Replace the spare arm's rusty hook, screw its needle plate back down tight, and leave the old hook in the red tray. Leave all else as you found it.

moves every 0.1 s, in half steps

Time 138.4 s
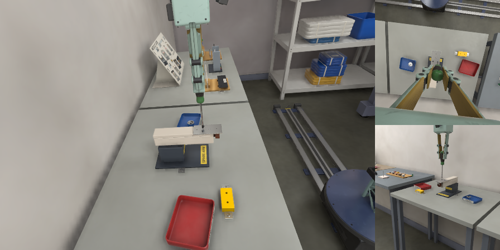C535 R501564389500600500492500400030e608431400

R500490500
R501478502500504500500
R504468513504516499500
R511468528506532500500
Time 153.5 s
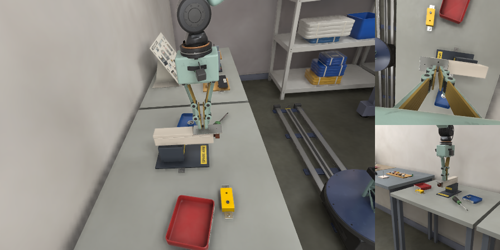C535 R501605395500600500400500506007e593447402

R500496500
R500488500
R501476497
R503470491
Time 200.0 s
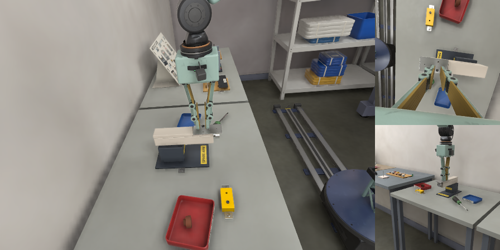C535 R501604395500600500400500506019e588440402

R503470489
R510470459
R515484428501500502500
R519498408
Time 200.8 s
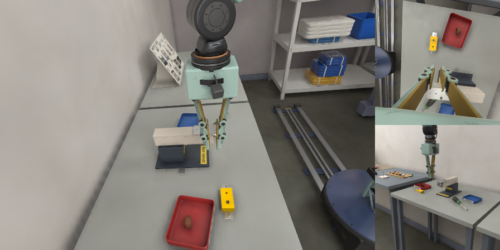C535 R508603363498600500400498506019e593437384

R519546403
R519554403499500498500
R521562407
R515562422
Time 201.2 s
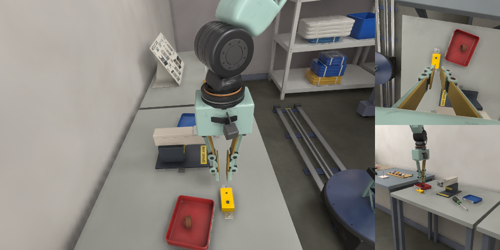C535 R512615343500600502400500506019e591445370

R511560444
R506554467496500499500
R504548486
R501540497
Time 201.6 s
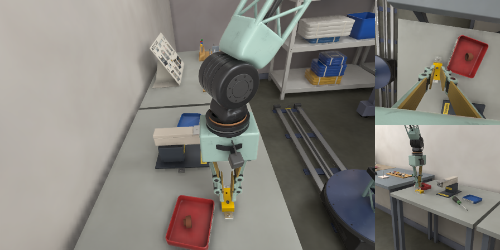C535 R513627337500600501400500506019e588453363

R500538500
R498532501
R501524502500500500488
R500512500
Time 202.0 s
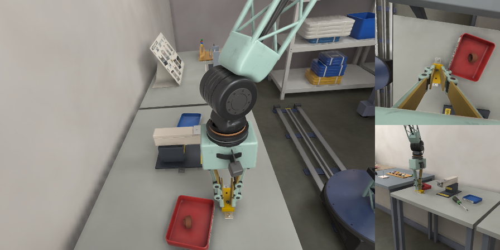C535 R513632337500600500400500506016e585458363

R500506500
hold
hold
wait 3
R500498500
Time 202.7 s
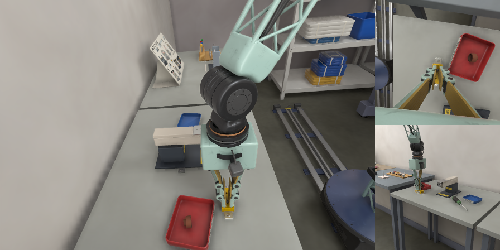C535 R513632337500600500400500506007e585458363

R501486502
R498466507
R495444518
R489426550501500502500
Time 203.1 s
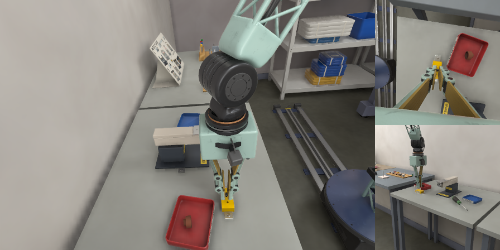C535 R513624340500600500400500506007e587453364

R481412580
R478412595498500501500
R476424596
R476438596
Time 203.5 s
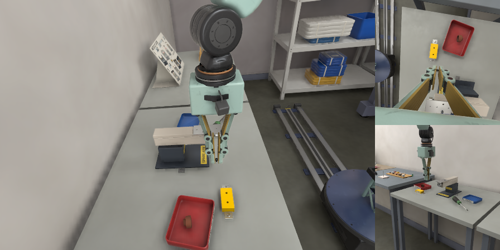C535 R508606360498600499400498506007e591440378

R476446596
R477458598
R476468596
R478482589503500497500
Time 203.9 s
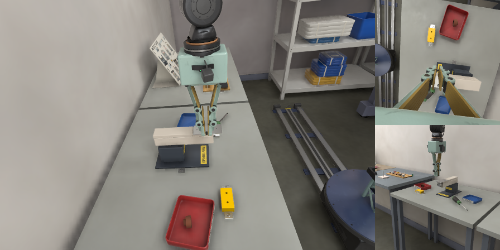C535 R503598380499600499400499506007e592436392

R481494578
R488510548
R495516518
R500514500
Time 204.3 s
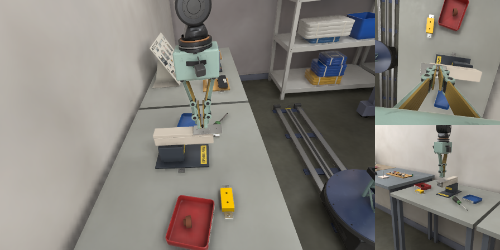C535 R501600389500600499400500506007e590438398

hold
hold
hold
R499508498
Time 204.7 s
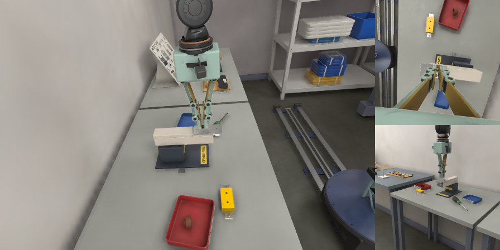C535 R501600389500600500400500506007e590438398

R499516498
R499520498502500499500
R500516500
R500512500500500500500
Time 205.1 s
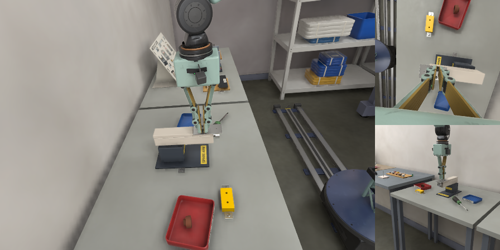C535 R500604388500600501400500506007e588440397

R501510502
hold
hold
R500500500
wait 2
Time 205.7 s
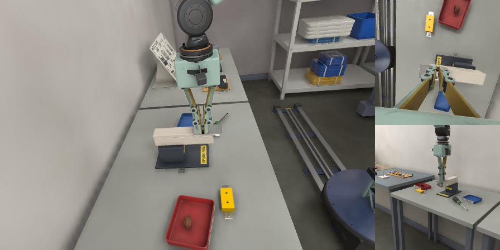C535 R501604388500600501400500506007e588441397

hold
R500500500500500500511
hold
hold
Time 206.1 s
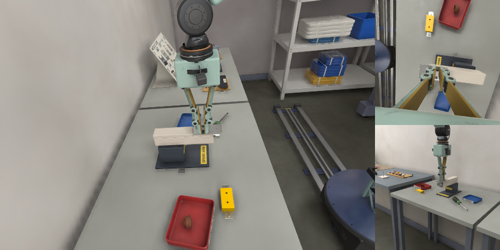C535 R501604388500600501400500506016e588441397

hold
R501494502
R501476504500502500500
R503458516501506502500
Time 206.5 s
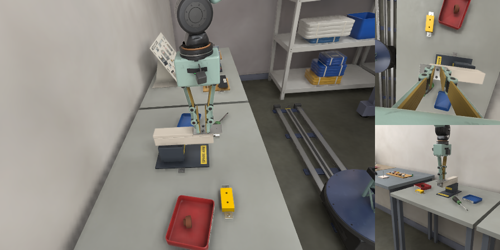C535 R501602389500600501400500507019e589439397

R510448539503514503500
R519454559505522503540
R524472568507526502500
R521496573508526499500
